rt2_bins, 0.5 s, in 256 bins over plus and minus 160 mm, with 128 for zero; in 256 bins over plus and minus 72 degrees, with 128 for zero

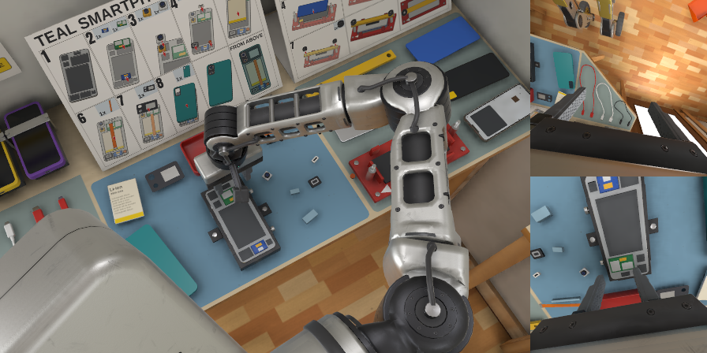R 436 -192 51, 0 0 -100, 5 100 0, 49. L 319 248 288, 0 0 -100, 0 100 0, 110. Base. Camera 72 -38 981, 33 -21 -92, -54 -84 0

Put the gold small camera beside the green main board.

0 181 64 129 128 128 144 199 128 128 128 128 128 128 0 128 128 128
